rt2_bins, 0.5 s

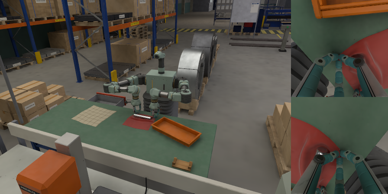R 347 -154 867, 0 0 -100, -99 16 0, 3, tips 0 -10 148, 9 5 149, -8 5 149. L 361 30 866, 1 0 -100, 100 1 1, 2, tips 0 7 147, 8 -5 148, -7 -6 147. Base. Camera 1850 511 1814, -84 -32 -43, -34 94 -3

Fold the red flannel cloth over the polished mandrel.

0 137 127 148 128 128 128 187 128 146 115 105 114 106 149 117 107 137 127 148 128 128 128 190 128 125 125 125 130 124 131 130 124 128 128 128
